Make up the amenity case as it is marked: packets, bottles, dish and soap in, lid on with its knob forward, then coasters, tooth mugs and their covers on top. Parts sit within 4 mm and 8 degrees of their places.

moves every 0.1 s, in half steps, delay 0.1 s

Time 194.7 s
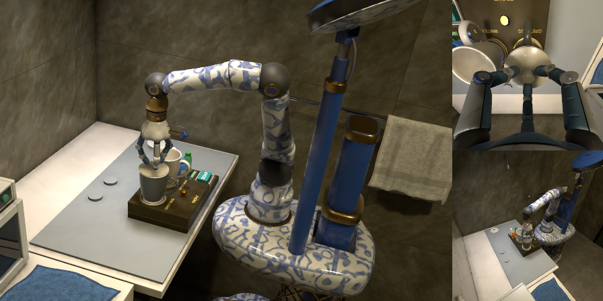C529 R467694565500600500427500432032t500476646i521511646m479512646e545615551

R496440524
R495448550t500497500i502502500m498501500
R493480580
R492510600m498501500e464508504
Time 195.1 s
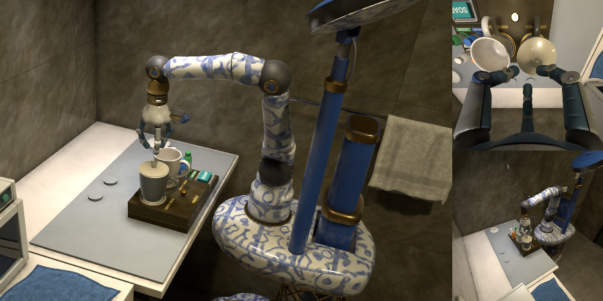C529 R466684573500600500427500432035t500475646i522513646m478513646e546614553

R491526604e454514499
R491530602e448516505
R491532602e443516510
R491532602e441518516
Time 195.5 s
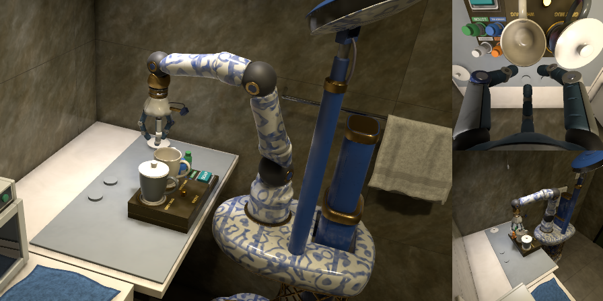C529 R465689595500600500427500432038t500473646i523514646m477513647e537616555

R491532602e438522524
R493532602e438526532
R491532602e439530538
R491532602e439532546
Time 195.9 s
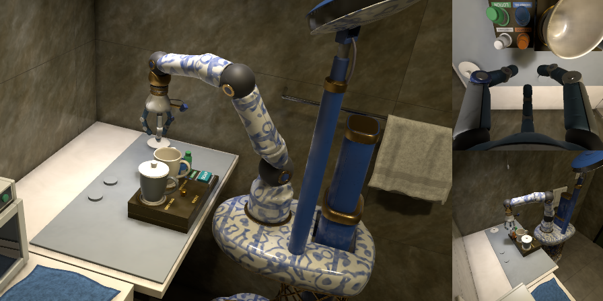C529 R464696617500600500427500432038t500473646i523514646m477513647e523621560

R491532602e443534552
R493532602e446536559
R493532602e452540565
R491532602e455544571
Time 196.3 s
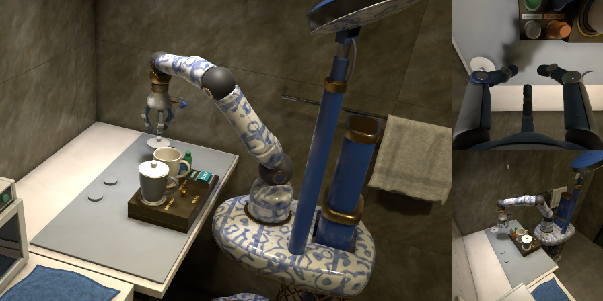C529 R462703639500600500427500432038t500473646i523514646m477513647e510629572

R491532602e461548576
R489530602e467552580
R492530600e475554585
R492536598500500502500e482560587
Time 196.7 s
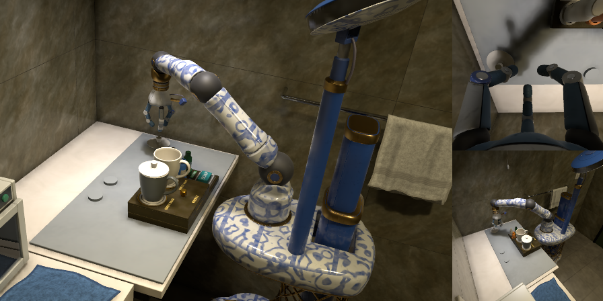C529 R461710661501600500427500432038t500473646i523514646m477513647e502640589

R490542596
R491552582502500502500
R494566560
R496560532
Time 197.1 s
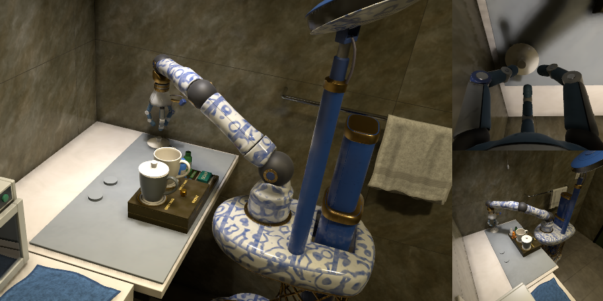C529 R460721680500600499427500431038t500473646i523514646m477513647e499654608

R495542512
R496522502
R498510500
R500504500
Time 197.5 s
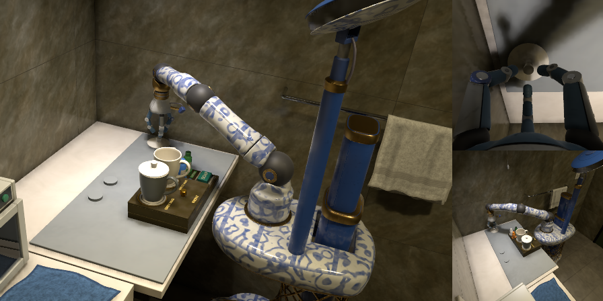C529 R459729683500600500427500432038t500473646i523514646m477513647e498659612

R500502498
hold
hold
hold
R500514498
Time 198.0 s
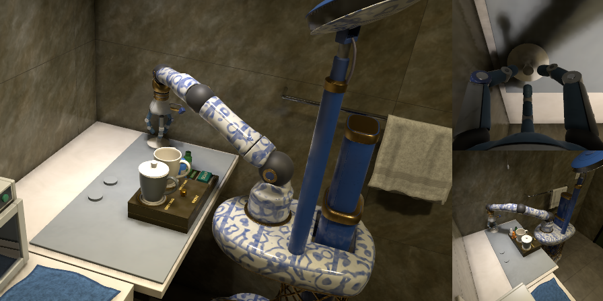C529 R459730683500600500427500431038t500473646i523514646m477513647e498659612

R500526496500498500500t500502500i499499500m502499500
R500530496i498498500m503498499
R500526498t500505499i493496498m508496497
R500516500t500499500i501500500m501500500
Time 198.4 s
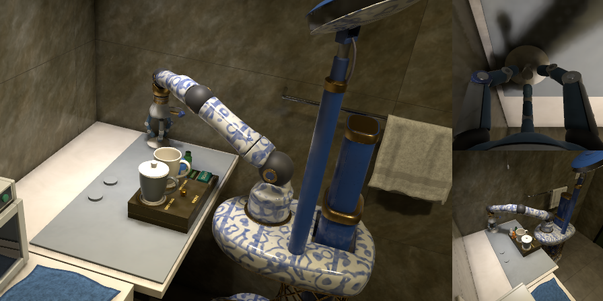C529 R459734682500600500428500431035t500475646i522513646m478513646e497660611

Rt500503499i497498499m504498499
Rt500499501i502501502m497502502
Rt500501501i500500501m500500501
Rt500505501i496498501m504497501
Rt500510500i491495500m503498500
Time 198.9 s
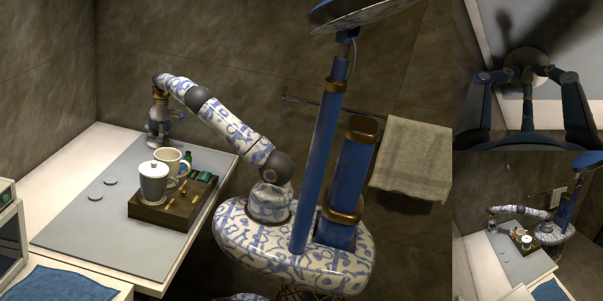C529 R459736682500600500428500431031t500476646i521512646m481512646e497661611

Rt500505500i496498500m504497500
Rt500505500i495497500m504498500
Rt500501500i499499500m501500500
Rt500505498i494496497m505497497
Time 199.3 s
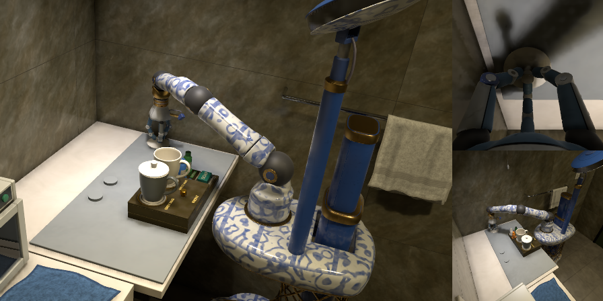C529 R459736682500600500428500431019t500483647i515509647m484509647e497661611

Rt500508496i489494494m509494495
Ri491495495m508495496
Rt500506497
Ri492495496m508495496
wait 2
R500476500e500496496
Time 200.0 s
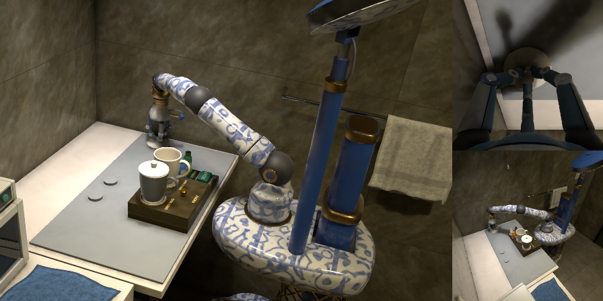C529 R459736682500600500428500431017t500484646i514508646m485509646e497661611

R500450496e505484492
R503426482e509464481
R506412466e510450467
R510414445t500508497i491494495m510494495
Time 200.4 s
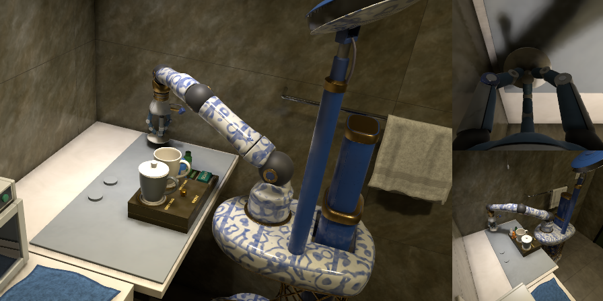C529 R459727681499600500428500431017t500484646i514508646m485509646e498657609

R515426429t500509496i489493494m511494494
R517438415
R518448409
R518454405e527442418
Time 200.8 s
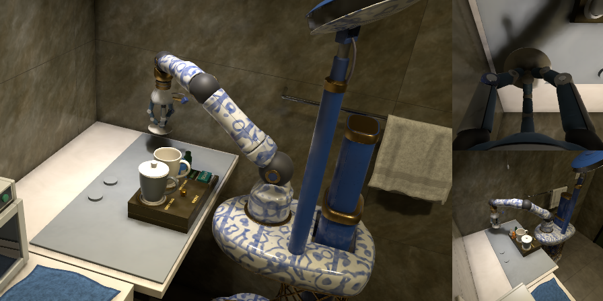C529 R462711667499600500428500431016t500485646i514508646m485509646e501642595

R518456405
R518456403
R518456403498500498500
R520458403
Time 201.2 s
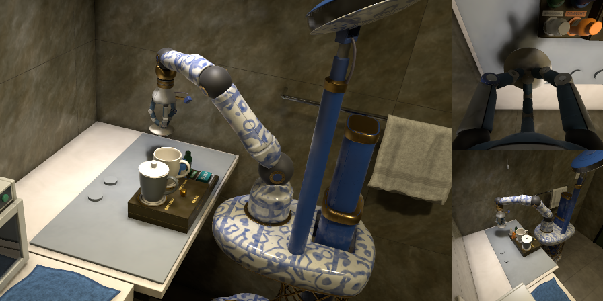C529 R465701646499600500428499431016t500485646i514508646m485509646e509630578

R518458403e560462442
R518458403
R518456403
R520456405
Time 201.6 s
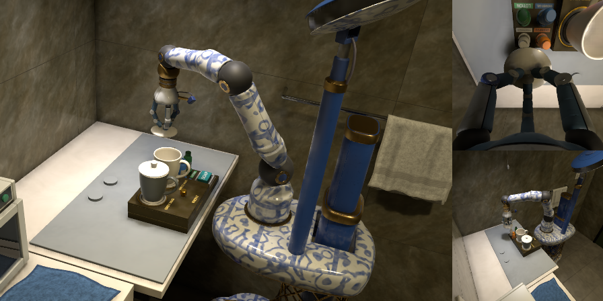C529 R469692625499600500428499431016t500485646i514508646m485509646e524620565

R518458403e579472483
R518460401e580476497
R518470403e581478521
R517504421498498498500e562484534
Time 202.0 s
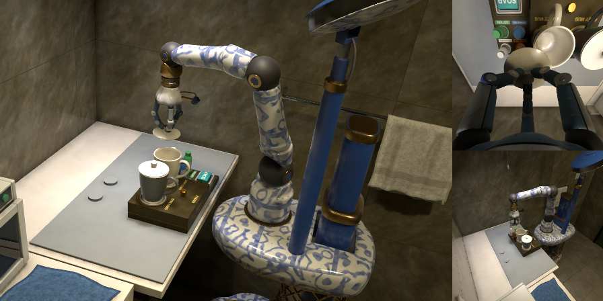C529 R473684605499600500428499431016t500485646i514508646m485509646e542614562

R514536441e538490533
R506538466500500498500e513496515
R503526488
R502516498
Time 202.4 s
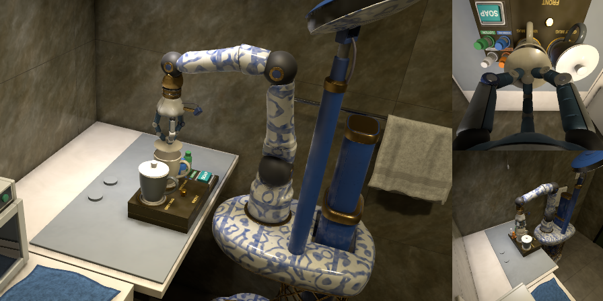C529 R475688592500600500428500431016t500485646i514508646m485509646e551611567

R500508500
R500502500
hold
hold
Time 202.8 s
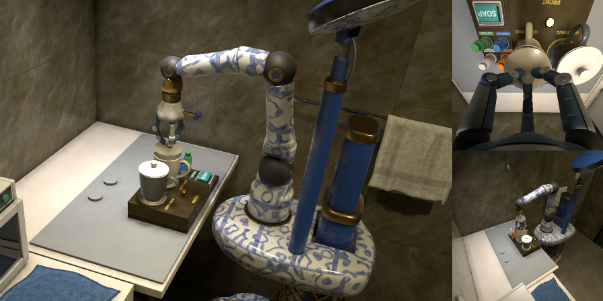C529 R476691592500600500428500431016t500485646i514508646m485509646e551611566

R500510500498500498500
R500520500
R498520500
R500514500
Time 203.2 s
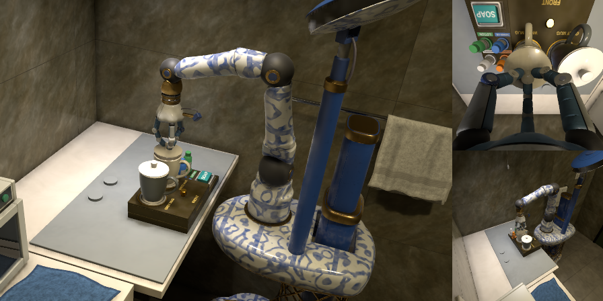C529 R476693591501600499428500431016t500485646i514508646m485509646e549612564

R500508500m510493495
hold
hold
Rt500505498i494497497m505496497
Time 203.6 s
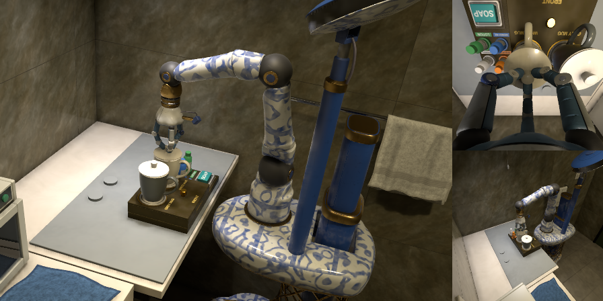C529 R476695591501600499428500431016t500485646i514508646m485509646e548612563

Rt500501500i500499500m501500500
Rt500499500i501500500m499501500
Rt500498500i501501500m499501500
Rt500498500i502501500m498501500
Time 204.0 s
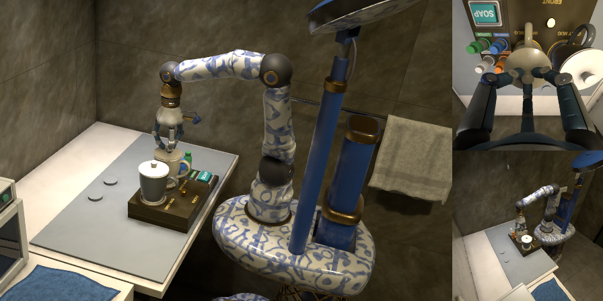C529 R476695591501600499428500431019t500484647i515508647m484509646e548612563

Rt500497500i502501500m498501500
Rt500494500i505503500m495503500
Ri505503500m496502500
Rt500496500
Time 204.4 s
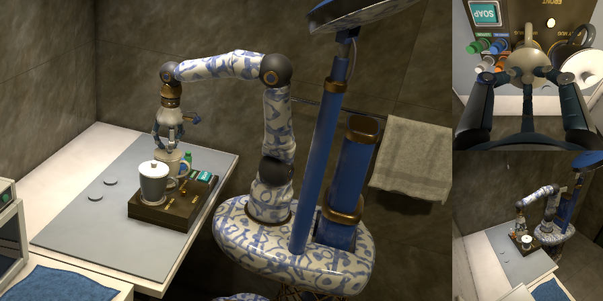C529 R476695591501600499428500431028t500478647i518510647m481511646e548612563

hold
R500494500
R500484500
R502466500
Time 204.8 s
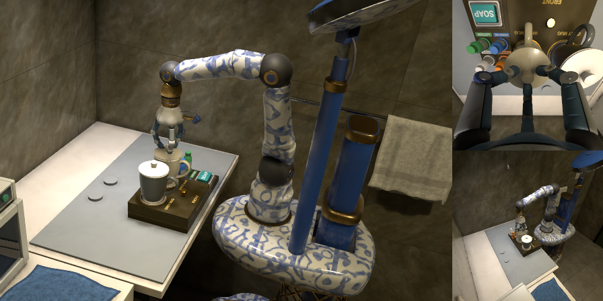C529 R476694591501600499428500431033t500476647i521512647m479512646e548612563

R506448498
R520444493t500494500i505503500m495503500e553496604
R537452490500500498500t500489500i510506500m490505500e564504632
R539460492t500488500i511506500m489506500e553510604
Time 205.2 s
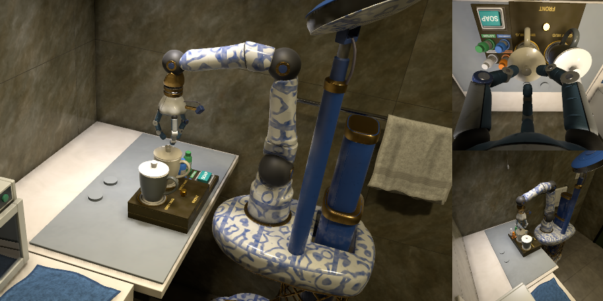C529 R478684590501600499428500431039t500472647i523513647m477514646e555611575

R529476492e533510552
R516488493e517506521
Re506502504
hold
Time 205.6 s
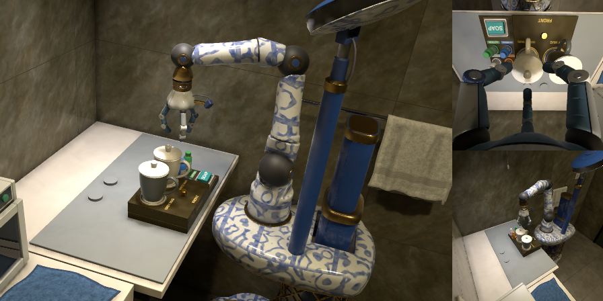C529 R484679589501600499428500431059t500463647i533518647m467519646e564613590

hold
hold
hold
hold
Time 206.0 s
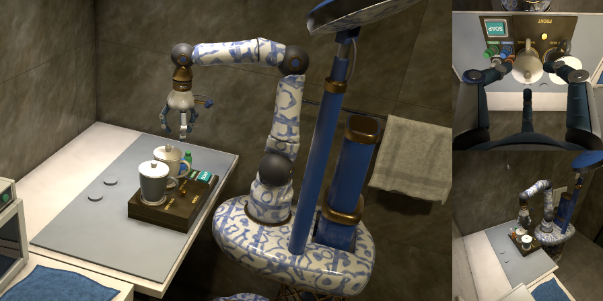C529 R484679589502600499428501431060t500462647i533519647m467519646e564613590

hold
hold
hold
hold
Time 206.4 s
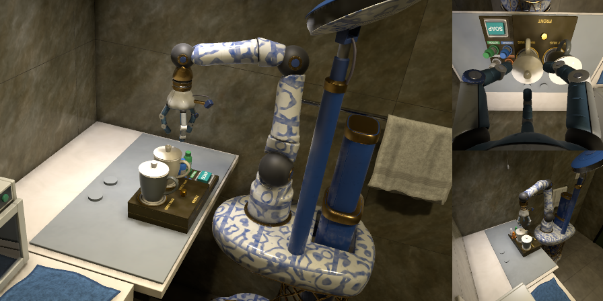C529 R484679589502600499428501431060t500462647i533519647m467519646e564613590

hold
hold
hold
hold
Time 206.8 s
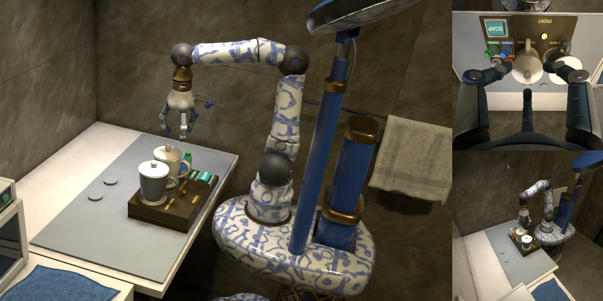C529 R484679589502600499428501431060t500462647i533519647m467519646e564613590

done
